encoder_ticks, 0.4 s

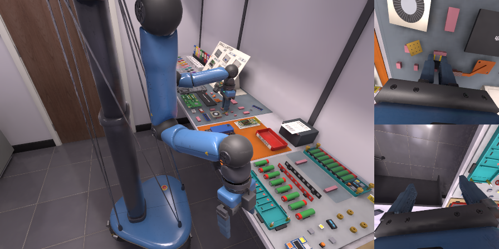R joints 63 -6 124 0 -103 0, 240 -532 88, 12 -23 -97, 89 46 0, 94. L joints -8 8 96 0 -104 13, 482 159 17, 0 0 -100, -8 100 0, 15. Torso joints 820. Base. Camera 33 -763 602, 18 79 -59, 98 -21 3
2766,1982,3457,2049,872,2046,94,1956,2142,3140,2048,864,2194,15,820,0,0,2048

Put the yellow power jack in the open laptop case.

2767,1982,3458,2049,872,2046,94,1959,2143,3167,2048,835,2191,13,820,0,0,2048
